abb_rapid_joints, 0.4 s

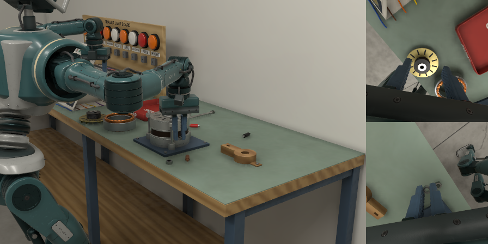R joints 103 93 -101 126 90 -92 -35, 319 -393 956, 1 0 -100, -93 38 -1, 12. L joints 100 67 -88 121 99 -97 -80, 379 275 1018, 2 0 -100, 71 -71 1, 56. Torso joints 380. Base. Camera -466 -1493 1412, 56 77 -29, 81 -59 0
T_ROB_R: MoveAbsJ [103.0,92.6,-100.9,125.7,90.5,-91.8,-34.6], vmax, fine, tool0;
T_ROB_R: g_MoveTo 11.9;
T_ROB_L: MoveAbsJ [100.2,66.7,-87.7,120.6,98.8,-97.3,-80.5], vmax, fine, tool0;
T_ROB_L: g_MoveTo 55.8;
Set_torso [380.5];
Set_base [0.0,0.0,0.0];

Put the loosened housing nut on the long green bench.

T_ROB_R: MoveAbsJ [93.0,91.9,-107.7,123.0,81.6,-77.7,-28.6], vmax, fine, tool0;
T_ROB_R: g_MoveTo 0.0;
Set_base [0.1,0.1,0.0];
